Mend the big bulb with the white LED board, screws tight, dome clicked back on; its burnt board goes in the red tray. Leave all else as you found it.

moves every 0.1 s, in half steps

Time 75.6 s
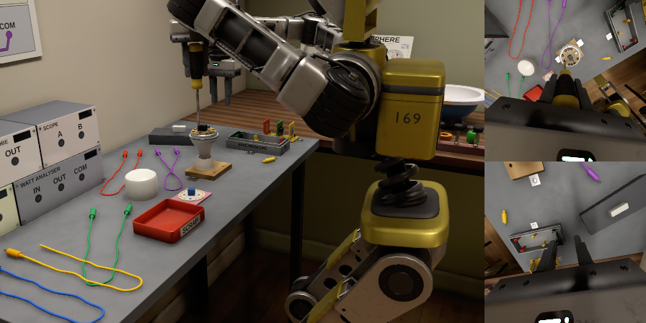C521 R484586597500600500411500545034e552537618 L471555544500600501594500533032e479508472

L500502500500392500500
L500502500500394500500
L500502500500394500500
L500502500500392500500e520478504
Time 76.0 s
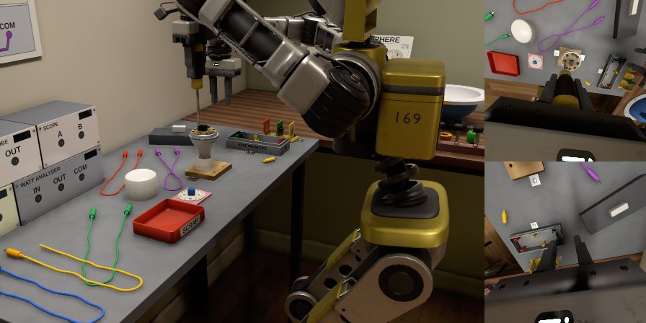C521 R483586597500600500411500545034e552537618 L471555544499600501542499591032e482505472

L500502500500392500500
L500502500500394500500
L500502500500394500500
L500502500500394500500
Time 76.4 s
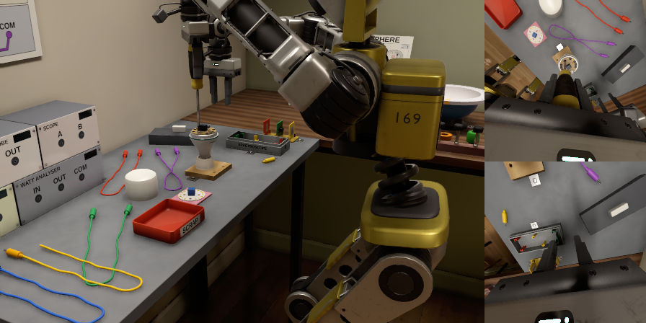C521 R483586597500600500411500545034e552537618 L471555544499600500464499593032e486500473

L500502500500394500500
L500502500500392500500
L500500500500402500500e525482511
L500484500500454500500
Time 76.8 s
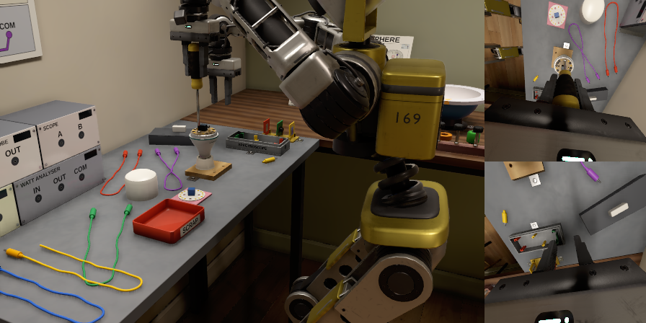C521 R483586597500600500411500545034e552537618 L471555544499600500409499542032e491497474

L500470500500512500500
L500474500500564500500
L500490500500596500500
L498498501500610500500
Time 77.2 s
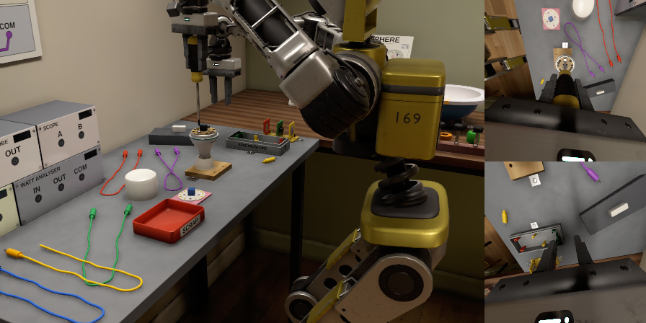C521 R483586597500600500411500545034e552537618 L471551544499600500431499572032e489497474

L500498500500612500500
L501498502500612500500
L500498500500610500500
L500498500500610500500e485514496
